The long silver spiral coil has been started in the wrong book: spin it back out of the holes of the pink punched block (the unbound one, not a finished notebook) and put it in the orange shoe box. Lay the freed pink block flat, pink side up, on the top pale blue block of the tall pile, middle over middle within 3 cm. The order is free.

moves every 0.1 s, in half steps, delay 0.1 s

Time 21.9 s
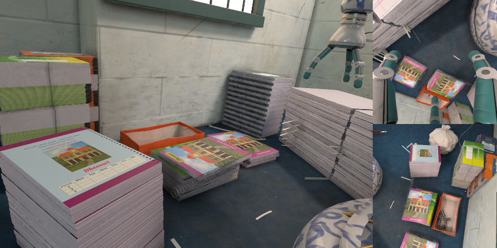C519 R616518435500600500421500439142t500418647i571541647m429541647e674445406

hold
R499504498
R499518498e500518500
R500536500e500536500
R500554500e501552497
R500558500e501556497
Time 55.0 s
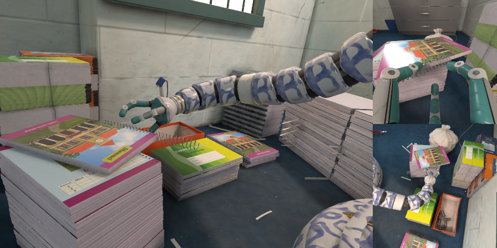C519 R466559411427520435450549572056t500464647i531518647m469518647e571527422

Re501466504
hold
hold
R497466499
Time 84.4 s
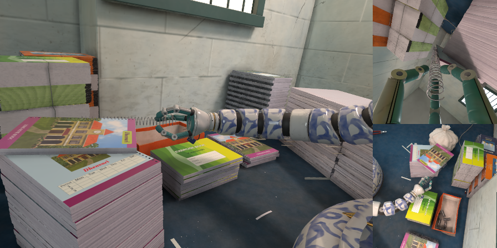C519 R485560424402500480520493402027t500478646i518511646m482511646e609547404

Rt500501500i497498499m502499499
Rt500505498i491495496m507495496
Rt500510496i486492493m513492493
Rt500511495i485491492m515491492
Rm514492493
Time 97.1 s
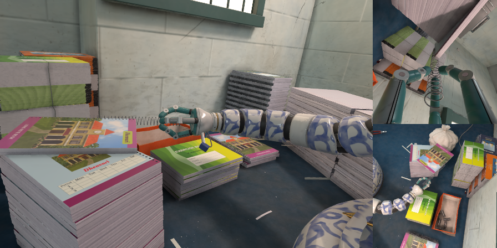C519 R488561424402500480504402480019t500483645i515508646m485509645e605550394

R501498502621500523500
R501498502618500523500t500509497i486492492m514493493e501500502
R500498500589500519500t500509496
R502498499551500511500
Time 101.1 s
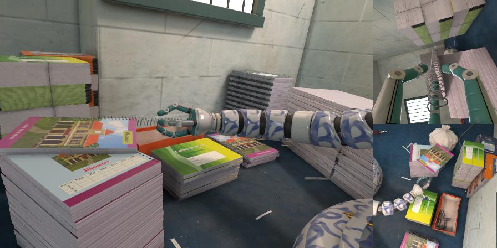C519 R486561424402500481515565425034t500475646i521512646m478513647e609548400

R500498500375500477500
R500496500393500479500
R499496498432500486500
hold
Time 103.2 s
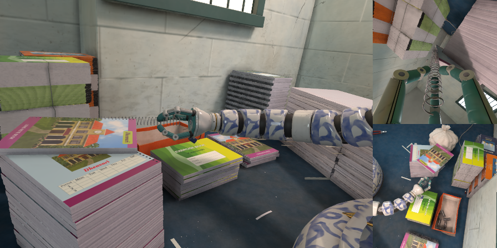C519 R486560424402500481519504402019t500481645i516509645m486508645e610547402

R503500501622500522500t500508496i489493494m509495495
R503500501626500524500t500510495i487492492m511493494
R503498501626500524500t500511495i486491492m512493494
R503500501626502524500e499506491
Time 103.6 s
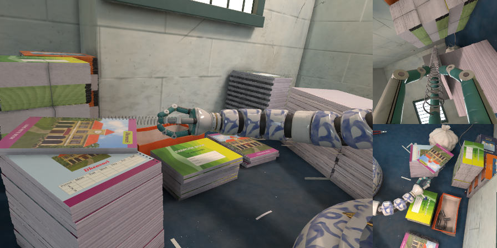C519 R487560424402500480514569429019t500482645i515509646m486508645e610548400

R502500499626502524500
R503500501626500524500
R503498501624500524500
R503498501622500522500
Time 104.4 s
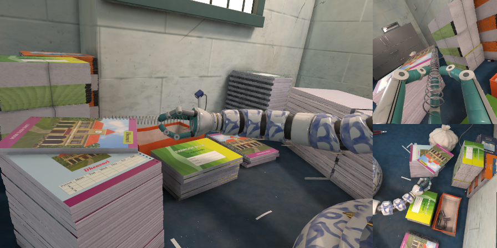C519 R487561424402500481487573567019t500482645i515509646m486508645e608550396

R503498501621500523500
R500498500621500523500
R501498502621500523500
R500498500621500523500
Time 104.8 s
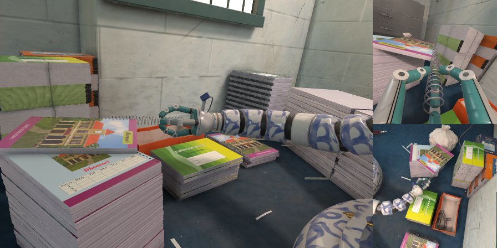C519 R488561424402500481481518596019t500482645i516509646m486508645e607550396

R502498499621500523500
R502498499621500523500e499500496
R502498499621500523500
R502498499621500523500
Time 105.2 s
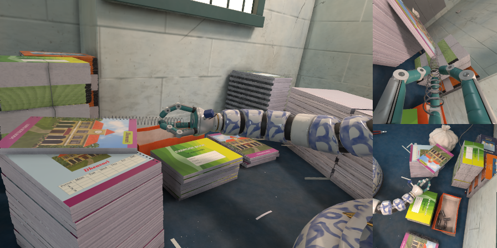C519 R488561424402500481484442580019t500482645i516509646m486508645e606550394

R502498499621500523500
R502498499621500523500
R502498499621498523500
R503498501622498522500e501500502
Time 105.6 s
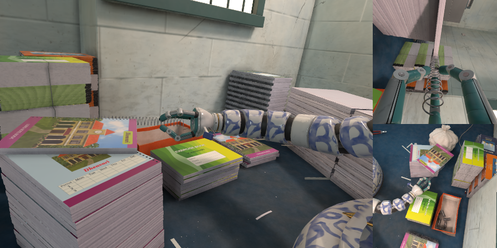C519 R488561424402500481494405531019t500482645i516508646m486508645e606551393

R503498501622500522500
R502498499621500523500
R502498499621500523500
R500498500621500523500
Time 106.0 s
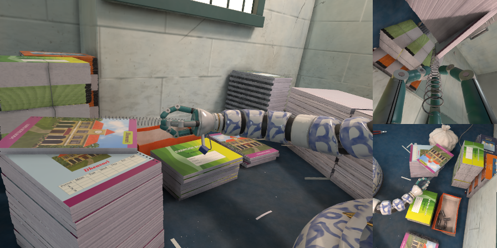C519 R489561424402500481508408461019t500482645i516508646m487508645e606551392

R500498500621500523500e501498502
R500498500607500521500
R500498500571500511500
hold
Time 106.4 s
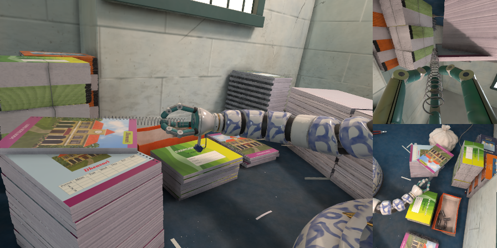C519 R489560424402499481517454413019t500482645i516508646m486508645e605551392

R500500500510500500500t501509496i488491493m509493495
Rt501506497i491493494m505495497
hold
Rt500506498i492494496m505496498
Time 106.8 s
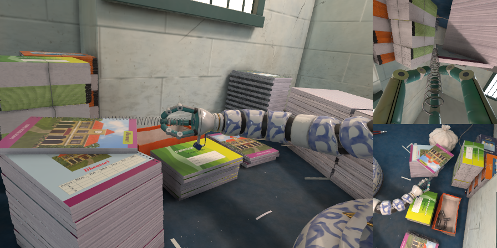C519 R489561424402500481517461409019t500481645i516508645m486508645e605551392

R502500499t500503499i497498499m503499499
R502502499497500499500t500500499i501500501m500501500
R502502499469500494500t500498500i502501500m498502500e506502505
R500500500430500487500t500496500i503502500m497502500
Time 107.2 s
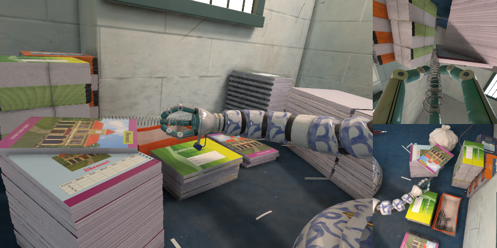C519 R489561424402500481517458411023t500480645i517509646m484509646e606551392

R500500500399500480500t500497500
R502498499385500478500t500499500
R502500499379500477500t500499500i502501500m497502500e509498506
R502498499379500477500i502501500
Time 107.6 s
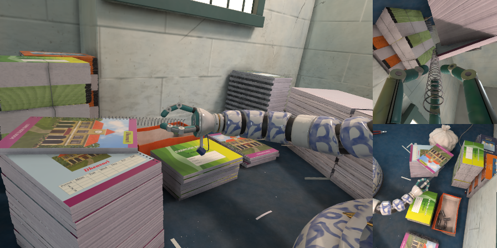C519 R489561424402500481510417446028t500477645i519511646m482510646e606551393

R502498499379500477500t500498501i502502500m497502501
R501498497380500478500t500498501
R502498499379500480500m498501501
R502498499379500480500e508500509
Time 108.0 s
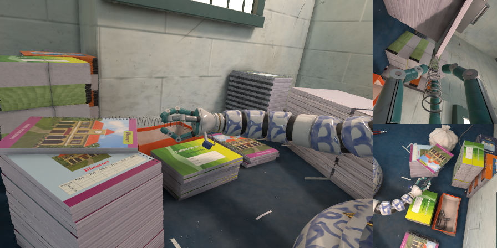C519 R489561424402500481497401513033t500475646i521512646m479512646e607551394

R503498501379500477500
R502500499379500477500
R500498500379500477500
R500500500379500477500
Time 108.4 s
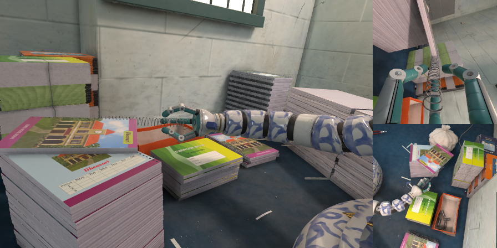C519 R490561424402500481486435575034t500475646i521513646m478512646e609550395

R501498502380500478500
R503498501380500478500e510498510
R503498501379500480500
R502500499379500477500
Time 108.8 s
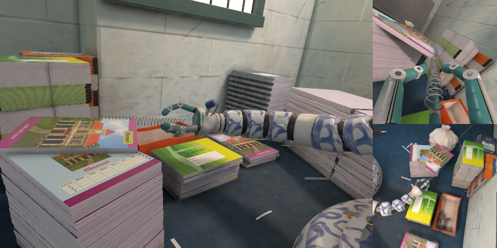C519 R490561424402500481481501598034t500475646i521513646m478512646e610550396

R500500500379500477500
R502500499379500477500
R502498499378500478500e511494512
R502498499375500477500
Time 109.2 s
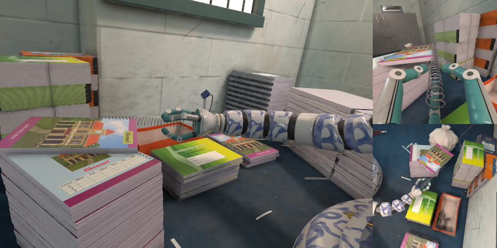C519 R490561425402500481486567573034t500475646i521513646m478512646e611550398

R501498497374500476500
R502498499374500476500
R501498497374500476500
R501498502374500476500e510492515
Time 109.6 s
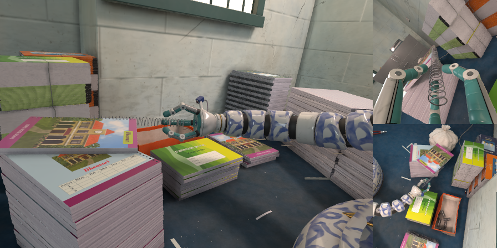C519 R490561424402500481498600508034t500475646i521513646m478512646e613549400

R500498500374500476500
R500498500374500476500
R500498500374500476500
R499498498375500477500e507488514
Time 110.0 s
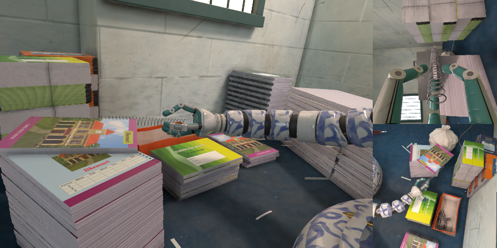C519 R491561425402500481512578438034t500475646i521513646m478512646e614547402

R499498498375500477500
R499496498374500476500
R499498498393500479500
R500498500432500486500
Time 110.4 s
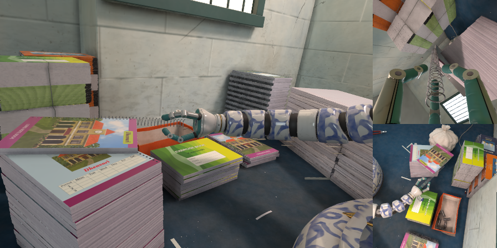C519 R490561425402500481519514403034t500475646i521513646m478512646e615546405

hold
hold
R501500497497500499500
hold
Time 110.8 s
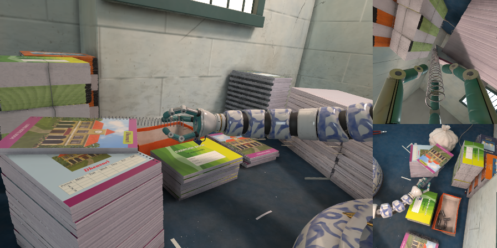C519 R490561425402500481519492402034t500475646i522513646m478512646e615545406

hold
R500498500t500504500i497498500m504498500
R500496500t500505500
Rt500505500m504498500
R500496500508500502500t500504500i497498500m503498500
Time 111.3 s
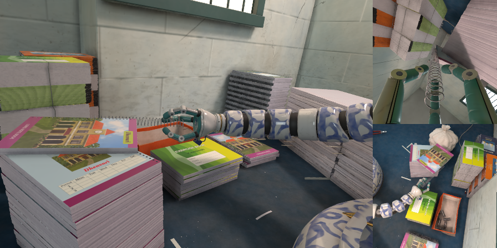C519 R490561425402500481519492402029t500478647i520512646m481511647e615545405

R500496500545500508500t500502499m503498499
R502496499586500516500t500505497i493496497m507496496
R502498499617500521500t500509496i488493494m512493494e499508488
R502498499628500523500t500511495i486492493m513492493
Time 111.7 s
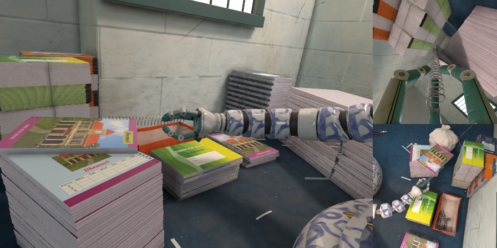C519 R490561425402500481519513403022t500481646i517510646m484509646e615545405

R502498499629500525500t500511495m513493493
R503498501626500524500i488491493
R501498502626500524500e495508489
R501498502626500524500
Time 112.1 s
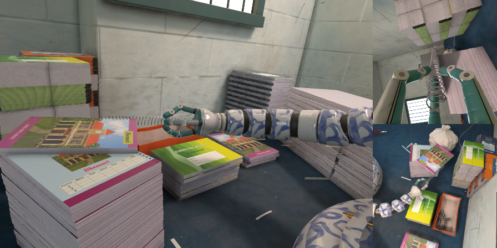C519 R491560425402501481511583445019t500482645i515510645m486508645e614547402

R502500499626500524500i490491494
R503500501626500524500
R503500501625500523500
R501498502625498523500
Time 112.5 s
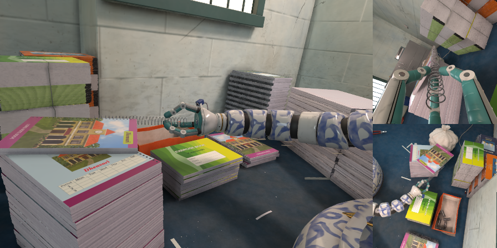C519 R491561424402500482497599516019t500482645i515509644m486508645e613549399

R501498502625498523500e495502496
R500498500625498523500
R502500499625498523500
R502498499625500523500
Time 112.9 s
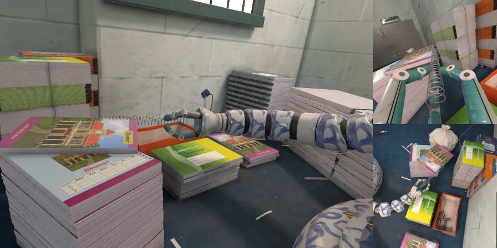C519 R491561425402500482486561578019t500482645i515509644m486508645e612550397

R502498499625500523500
R503498501624500524500e497502495
R501498502622498522500t500511495i491490494m512493493
R500498500621498520500
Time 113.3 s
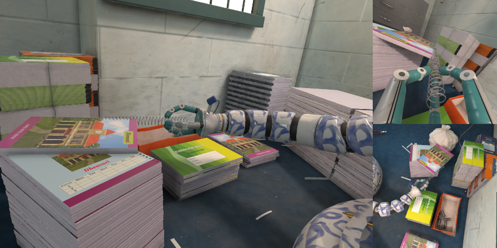C519 R492561425402500482482501598019t500482645i515509645m486508645e611550396

R500498500621500520500
R503500501620500522500
R503498501620500522500i490493495
R503498501620500522500e499502496
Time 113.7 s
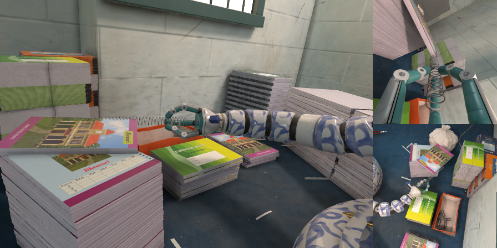C519 R492561425402500481486435575019t500482646i516507644m486508645e610551395

R502498499620500522500
R502498499620500522500
R500498500621500523500i490494496m511491493
R500498500622502522500
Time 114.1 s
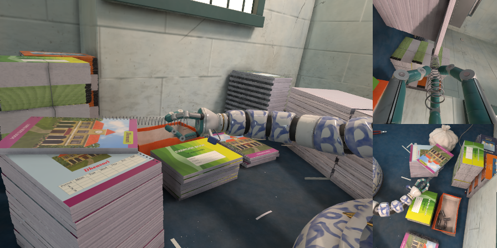C519 R492561425402500481497401515019t500482646i516507644m486508645e610551394

R501498502621502523500e499500496
R502498499620502522500
R503498501617500521500
R502498499611500520500e504500502
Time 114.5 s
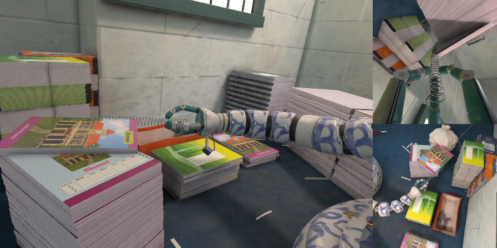C519 R492561425402500481512421440019t500482646i516509645m486507645e609551393

R500498500582500516500i489491495m512494494
R500498500546502510500
hold
Rt500508497i494494497m507496496
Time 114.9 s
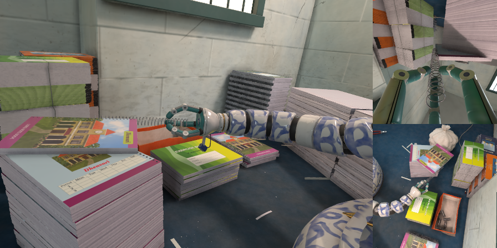C519 R493561425402500481517454413019t500482646i516509645m486507645e609551393

R499498498500500500500t500507497m506496496
Ri494495497
R499500498t500504498i496497498m503497498
R500502500t500501500i499500500m501500500
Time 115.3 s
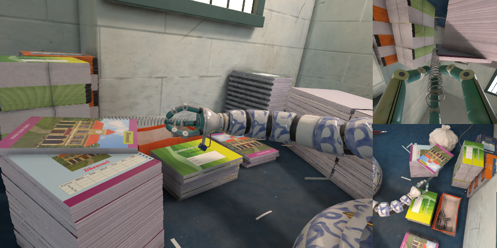C519 R493561425402500481517456412020t500482646i517509646m486508645e610551393

R500502500483500497500t500498500i501501500m499501500
R500502500447500490500t500496500i503502500m497502500
R499500498411500484500i504502500m497502500
R499500498389500480500t500497500e506498505
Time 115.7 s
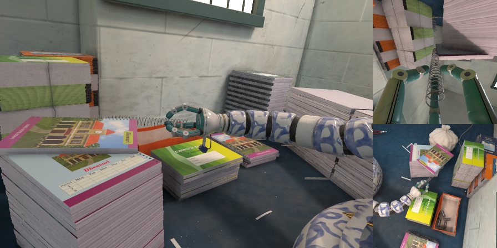C519 R493561425402500481515441421025t500478646i519510646m484509645e609551393

R500498500382500477500m496502500
R502498499382500477500t500498500i501501500m496502500
R502498499382500477500m497502501
R501498497380500478500m498502501
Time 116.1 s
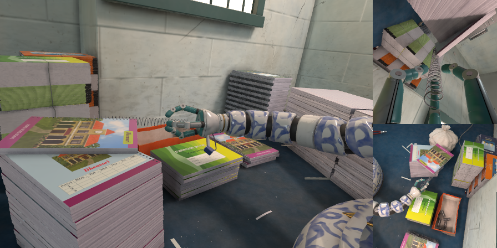C519 R493561425402500481504403476032t500476646i521512646m480511645e610551394

R499498498380500478500t500499501e507498510
R500498500380500478500
R499500498380500478500
R501500502379500477500i501501501
